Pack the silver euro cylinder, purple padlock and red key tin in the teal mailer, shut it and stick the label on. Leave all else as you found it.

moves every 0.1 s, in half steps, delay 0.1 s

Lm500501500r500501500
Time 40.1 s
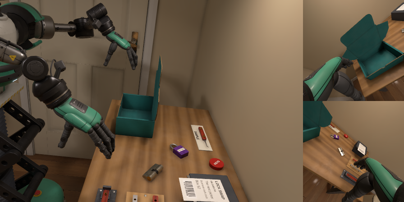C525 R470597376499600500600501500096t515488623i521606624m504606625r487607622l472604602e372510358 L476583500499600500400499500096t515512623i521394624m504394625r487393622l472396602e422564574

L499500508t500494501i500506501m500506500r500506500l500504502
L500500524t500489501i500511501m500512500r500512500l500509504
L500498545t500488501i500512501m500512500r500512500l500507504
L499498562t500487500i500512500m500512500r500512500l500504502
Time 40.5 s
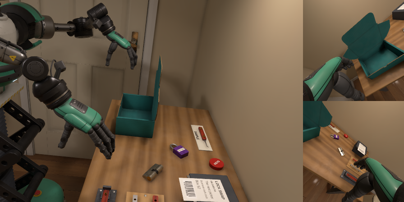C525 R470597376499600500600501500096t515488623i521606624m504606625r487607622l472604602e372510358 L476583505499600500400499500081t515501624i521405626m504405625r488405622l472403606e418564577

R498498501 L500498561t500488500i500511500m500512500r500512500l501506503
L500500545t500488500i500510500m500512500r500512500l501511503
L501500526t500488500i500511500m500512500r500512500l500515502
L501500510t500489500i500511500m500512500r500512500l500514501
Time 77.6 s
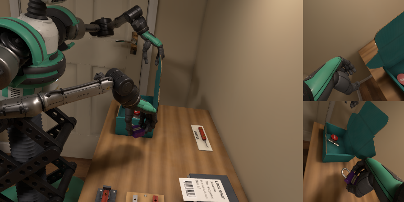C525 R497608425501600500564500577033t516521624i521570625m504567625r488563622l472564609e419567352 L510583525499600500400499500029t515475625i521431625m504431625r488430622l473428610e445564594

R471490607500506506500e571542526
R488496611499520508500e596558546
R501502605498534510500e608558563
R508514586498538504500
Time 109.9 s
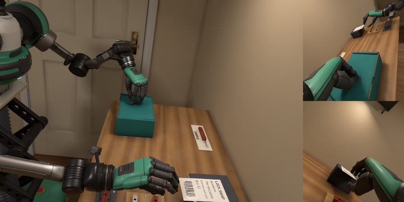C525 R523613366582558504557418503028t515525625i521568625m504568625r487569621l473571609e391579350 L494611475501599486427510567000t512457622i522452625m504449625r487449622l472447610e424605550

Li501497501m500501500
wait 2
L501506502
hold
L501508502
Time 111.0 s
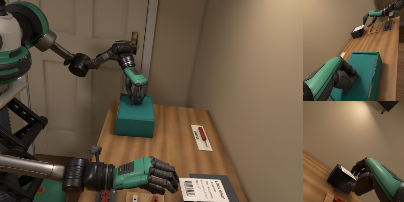C525 R523613366582558504557418503028t515525625i521568625m504568625r487569621l473571609e391579350 L494611475501599486427510567000t513457622i523451625m503449626r487449622l472447610e424605550

hold
hold
hold
R514500501t500505500i500496500m500496500r500497500l500496500 L501486504501502502500i500497501
R530500501t500506500i500495500m500495500r500496500l500495500 L502470506503504503500
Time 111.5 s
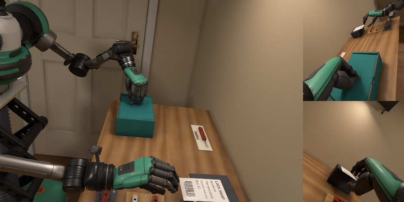C525 R523613366582558504557418503028t515525625i521568625m504568625r487569621l473571609e392579351 L494611475500599486427509567000t512457622i522452625m503449626r487449622l472447610e424605550

R535500501i500495500m500495500r500496500l500495500 L509460511505506503500
R533500501500502500500t500505500i500495500m500495500r500496500l500495500 L517460520507506505500m501502499
R527500500t500505500i500495500m500495500r500496500l500494500 L525466534508508506500
R521498500t500505500i500495500m500495500r500496500l500494500 L532476546510508505500
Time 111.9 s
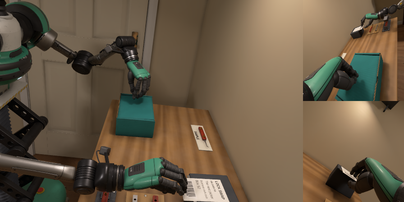C525 R531613367582558504558418503014t515532625i521561625m504561625r487563621l472564609e398583354 L497603479497600491429504571000t513457622i522451625m504449626r487449622l472447610e430598549

R513498499t500505500i500495500m500495500r500496500l500494500 L536482553510508505500
R507498502t500505500i500495500m500495500r500496500l500494500 L536484553508508506500
Rt500505500i500494500m500495500r500495500l500494500 L531484547507506505500
Rt500506500i500494500m500495500r500495500 L524486537505506503500
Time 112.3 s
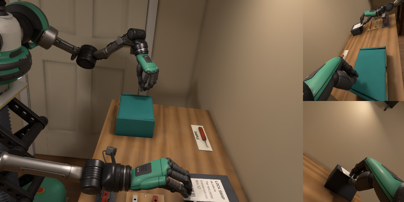C525 R533613367582558504558418502003t515538625i521555626m504555626r487558621l472556610e399584355 L504599490492600497434497575000t513457622i522451625m504449626r487449622l472447610e433591550

R502500499t500505498i499498499m500499499r500492500l500497500 L516492521
Rt501512495i499496497m500498498 L505498506
R502502499t502518492i499493496m500496497 Li500499500
Ri500492495r501497499
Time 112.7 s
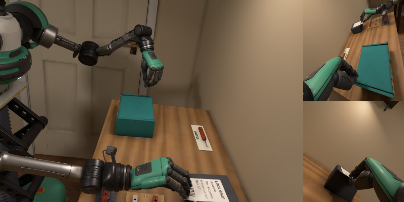C525 R533612367582557504557418503000t515539624i521554626m504554625r487551622l472552610e399584355 L506597494491600499435495576000t513457622i522451625m504449626r487449622l472447610e434589550

Rt502517494i499490496m500495498l501498500
R500500500t501516494r501496498
R503482500
R506458500
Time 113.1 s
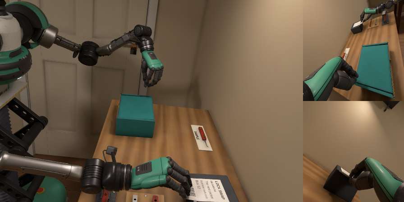C525 R533612367582557503557418503000t515541624i520553625m504554625r487551622l473550610e399583355 L507598494491600499435495576000t512458622i522452625m504450626r487449622l472447610e434589550

R507432502
R507418508
R501410523
R494418539500498500500 Li501497501
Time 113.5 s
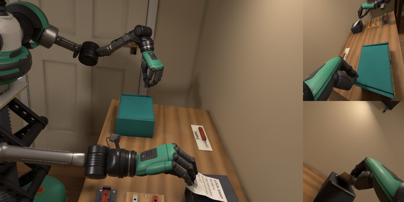C525 R535597368582558503558418502000t515543623i520553625m504553625r488548620l473550610e399577352 L507598494491600499435495576000t512458622i522452625m504450626r487449622l472447610e434589550

R484438561 Lt500500499
R473460582
R465482594t501513495m501495498r500501500
R462496599e502490499
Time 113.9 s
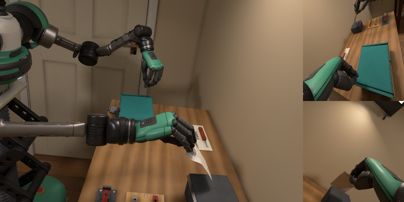C525 R531586382582558504558418503000t515543623i520553625m504553625r488548620l473550610e398569350 L507598494491600499435495576000t513458621i523451625m504450625r487449622l472447610e434589550

R459502602e507496502 Lt500499500i500499500
R459502602e514502507
R460502604500500500500e519508510
R462502602e526512515 Lt500499500
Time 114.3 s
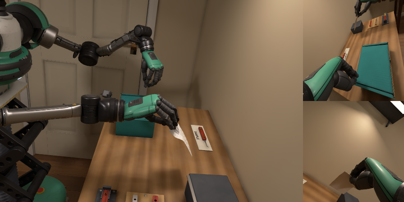C525 R522586404582558504558418503000t515543623i520553625m505553625r488549620l473550610e401570351 L507597494491600499435495576000t512459622i522452625m504450625r487449622l472447610e434589550

R462504602e533516519
R459502602e537520524
R459504602500500500500e543520528
R462502602e550522536
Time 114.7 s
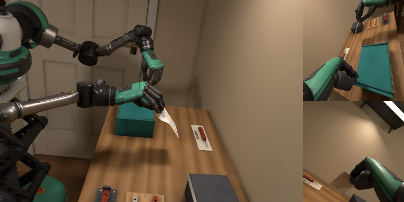C525 R513587426582558503558418502000t515543623i520553625m505553625r488549620l473550610e408573356 L507598494491600499435495576000t512459622i522452625m504450625r487449622l472447610e434589550

R462502602e552522542
R459502602e553528552
R459502602e554528559
R459502602e556528568
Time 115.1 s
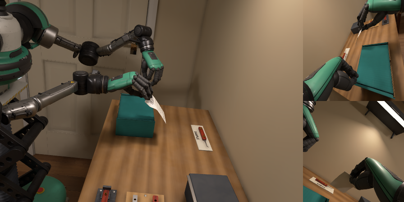C525 R505587448582558503558418502000t515543623i520553625m505553625r488549620l473550610e420579367 L507597494491600499435495576000t512459622i522452625m504450625r487449622l472447610e434589550

R461502601e554526575
R462502597t501512496i500490496m500494497e549526577
R469502577e537518566
R478502554e524512548
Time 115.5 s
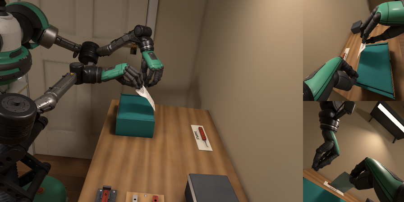C525 R496588469582558503558418502000t515543624i521553625m504553625r488549620l473550610e430584382 L507598494491600499435495576000t512459622i522452625m504450625r487449622l472447610e434589550

R490498528
hold
hold
hold
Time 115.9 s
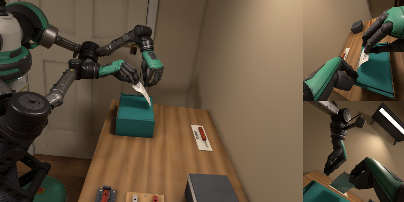C525 R494588474582558503558418502000t515542624i521553625m504553625r488549620l473550610e431585386 L507598494491600499435495576000t512459622i522452625m504450625r487449622l472447610e434589550

hold
hold
R499500498
hold
hold
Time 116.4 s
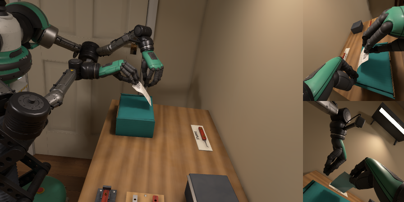C525 R494588473582558503558418502000t515542624i521553625m504553625r488549620l473550610e431585385 L507598494491600499435495576000t512459622i522452625m504450625r487449622l472447610e434589550

hold
R499516498497502500500
R497534500494504500500 L500500497
R492544499494502500500 L500500482
R486544499496500498500 L498500462
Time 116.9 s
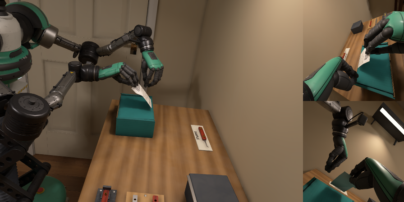C525 R494593473582558501558418504000t515542624i521553625m504553625r488549620l473550610e430588386 L507598493491600499435495576000t512459622i522452625m504450625r487449622l472447610e435589549

R482542497497500500500e493512501 L497500444
R480538499e494510502 L497500436502500499500
R482536500e493512501 L497502433
R484534500 L496508437
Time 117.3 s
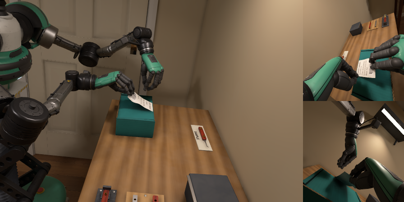C525 R490601473582557500557418505000t515542624i521553625m504553625r488549620l473550610e429590386 L506598481491600500435495576000t512459622i522452625m504450625r487449622l472447610e437588542

R487528501 L492522454
R490522501 L491534471
R493514501 L488542486
L489540496
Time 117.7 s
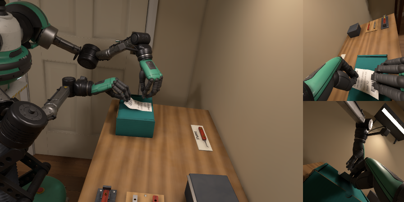C525 R488607473582557500557418505000t515542624i521553625m504553625r488549620l473550610e427593386 L505604472491600500435494576000t512459622i522452625m504450625r487449622l472447610e436591539

L493534501
L496526501
L497518500
L498510501
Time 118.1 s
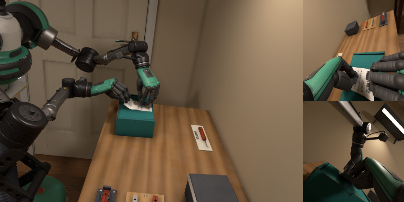C525 R488607473582558500557418505000t515542624i521553625m504553625r488549620l473550610e427593386 L504610472492600500435495576000t512459622i522452625m504450625r487449622l472447610e434595540

L498508501
hold
hold
R500498500t500506498i500495498m500497498
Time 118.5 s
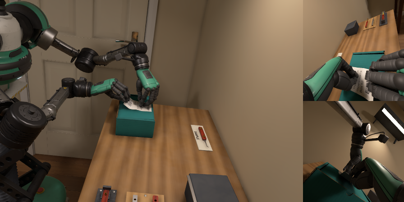C525 R487607473582557500557418505000t515542624i521553625m504553625r488549620l473550610e427593386 L504611472492600499435495576000t512459622i522452625m504451624r487449622l472447610e434595540

Rt499500500i500500501m500499500 L498508501m500500501
Rt500499500i500501500m500501500r500501500l500501500
R497498500t500498500i500501499m500502500r500502500l500502500
R494498500t500498500i500505501m500503500r500503500l500503500
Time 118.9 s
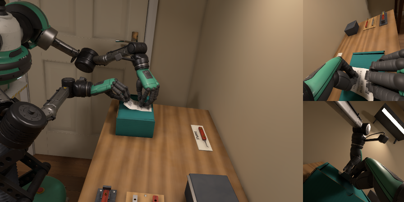C525 R487607473582558500557418505000t515541624i521554626m504554625r488549620l473550610e427593386 L504611472492600500435495576000t512459622i522452625m504451625r487449622l472447610e434595540

R493500501t500498500i500503500m500503500r500504500l500504500
R492498499t500492500i500507500m500508500r500508500l500512500 Lt501493498i500501500m500501500
R492498499t499490499i500506499r500509501 Lt502486495i499504498m500502499
R492498499t499491499r500509501l501507499 Lt503485495i499505498m500502499
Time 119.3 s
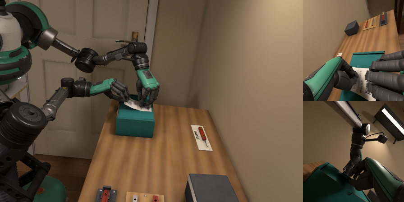C525 R486607473582557500557418505011t516534625i521560626m504560625r488556620l473559610e427593386 L503611472492600499435495576000t513458622i522452625m504452624r487449622l472447610e434595540

R493498501t499494499l500505500 Lt503486495i499505497
Li498506497
R493498501l499502500 Lt503487495
Rt499500500 L500508503
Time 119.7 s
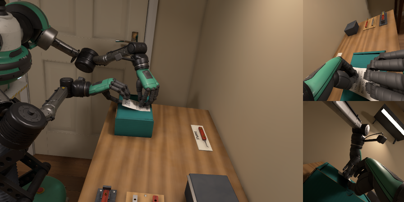C525 R485607473582557500557418505021t515527624i521563626m504563625r488563621l473566610e427593386 L503611472492600499435495576000t513455622i522451625m504452624r487449622l472447610e434595540

Rt500503501 Lt503487496
R503502500 Lt502495499i499503499m500501500
Lt501500501i500501500m500499501
Lt501500500i500501500
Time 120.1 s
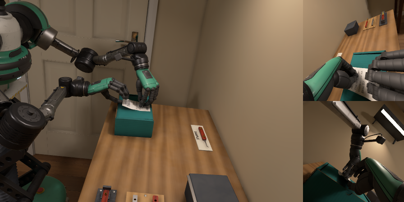C525 R485607473582557500557418505019t515529625i521563626m504563625r488563621l472566609e427593386 L503611472492600500435495576000t513456623i521450625m504451624r487449622l472447610e434595540

Rt500501500
Lt502499499i500500499m499499501
R503502500 Li500500499
Li501500500m499498501
